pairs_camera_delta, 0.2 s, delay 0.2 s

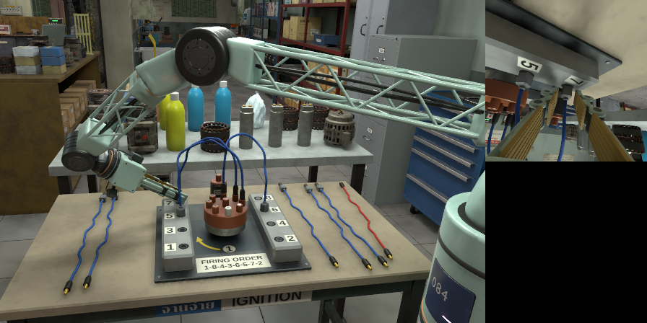R -214 107 1296, 67 40 63, -54 -31 78, 36. Base. Camera 655, 3 -94 -35

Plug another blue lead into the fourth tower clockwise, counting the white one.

position x=-32 y=-27 z=-43 rotation rx=-0.1 ry=+1.4 rz=+0.6 grip=+1 | base forward=+0 left=+0 turn_left=+0.0
